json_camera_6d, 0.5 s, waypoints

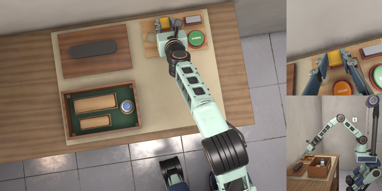R 79 -264 1366, -11 -60 79, 99 -15 2, 35. Base. Camera 1406, 1 -8 -100
{"arm": {"position": [0.079, -0.264, 1.366], "rotation": [-0.108, -0.786, -0.608, 0.988, -0.153, 0.023], "gripper": 0.035}, "base": [0.000, 0.000, 0.000]}

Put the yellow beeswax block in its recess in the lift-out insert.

{"arm": {"position": [0.079, -0.263, 1.368], "rotation": [-0.109, -0.786, -0.608, 0.988, -0.153, 0.022], "gripper": 0.025}, "base": [0.000, 0.000, 0.000]}
